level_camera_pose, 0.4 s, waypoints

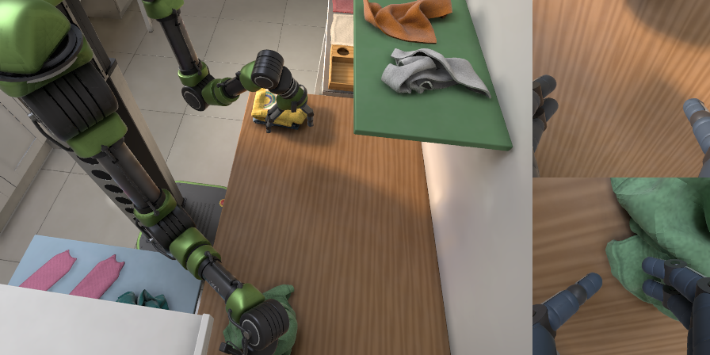R -20 901 10, 1 100 3, 29 -3 96, 37, tips 0 -27 144, 12 27 146, -12 27 146. L 75 774 660, 0 100 0, 99 0 11, 119, tips 0 69 145, 12 -67 147, -12 -68 146. Base. Camera 1766, 0 86 51, 100 0 0
R495725252501600503529497596037t500500500i500500500m500500500 L519694415500600500599500511119t500500500i500500500m500500500 B500500500

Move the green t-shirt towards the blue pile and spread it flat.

R495732252502600501529499596035t500499501i500498500m500499502 Lt500499500 B500501500
